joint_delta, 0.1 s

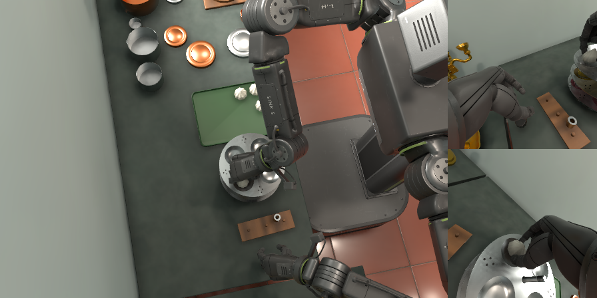R joints 116 -1 -116 105 70 -70 114, 460 97 140, 2 1 -100, 100 -1 2, 15, tips 13 20 105, 13 58 106, 5 37 57, -8 35 51, -18 34 46. L joints 99 94 -109 130 78 -38 48, 427 280 131, 0 -47 -88, -100 0 0, 17, tips 13 -19 105, 13 -60 105, 5 -37 62, -8 -34 55, -18 -33 50. Torso joints 671. Base. Camera 561 362 1402, -5 -27 -96, -98 20 0

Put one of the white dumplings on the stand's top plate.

R497509495501494505496485t500504499i500495499m500500500r500500500l500500500 L500500500500500500500501t500501500i499500500m499500500r499500500l500500500 B500500500
